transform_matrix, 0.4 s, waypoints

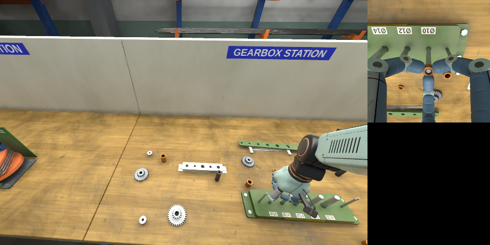R 291 -109 104, -1 0 -100, 50 87 0, 14, tips 0 -15 132, 13 7 131, -13 7 131. Base. Camera 58 215 646, 75 4 -66, 6 -100 0
matrix: -0.868 0.497 -0.010 0.291 0.497 0.868 0.002 -0.109 0.010 -0.003 -1.000 0.104; gripper: 0.014; thumb: 0.000 -0.015 0.132; index: 0.013 0.007 0.131; middle: -0.013 0.007 0.131
base: 0.000 0.000 0.000

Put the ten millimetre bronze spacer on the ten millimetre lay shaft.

matrix: -0.867 0.498 -0.003 0.291 0.498 0.867 -0.001 -0.109 0.003 -0.002 -1.000 0.054; gripper: 0.000; thumb: 0.000 -0.013 0.130; index: 0.010 0.004 0.129; middle: -0.009 0.005 0.129
